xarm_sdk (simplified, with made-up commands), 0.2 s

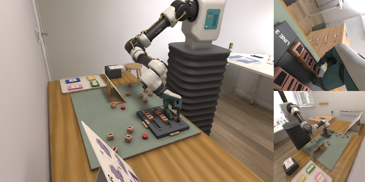R 373 -342 50, 47 7 -88, -14 99 1, 13, tips 15 27 125, 16 65 126, 6 45 63, -10 43 56, -22 42 51. Base. Camera 1021 -719 534, -86 25 -44, 27 96 2
arm.set_servo_cartesian([372.9, -342.3, 49.7, 179.6, 28.6, -172.0])
arm.set_gripper_position(111)
arm.move_thumb(15.5, 27.3, 124.8)
arm.move_index(16.1, 65.1, 125.9)
arm.move_middle(6.4, 44.6, 62.8)
arm.move_ring(-10.3, 43.0, 56.1)
arm.move_little(-22.0, 41.6, 50.5)
base.move(0.0, 0.0, 0.0)

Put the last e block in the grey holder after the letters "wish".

arm.set_servo_cartesian([373.1, -342.0, 58.3, 179.6, 28.6, -171.9])
arm.set_gripper_position(166)
arm.move_thumb(15.5, 23.2, 123.9)
arm.move_index(16.0, 70.0, 125.1)
arm.move_middle(6.4, 43.6, 68.8)
arm.move_ring(-10.3, 43.0, 60.0)
arm.move_little(-21.0, 39.5, 55.5)
base.move(0.2, -0.1, 0.0)
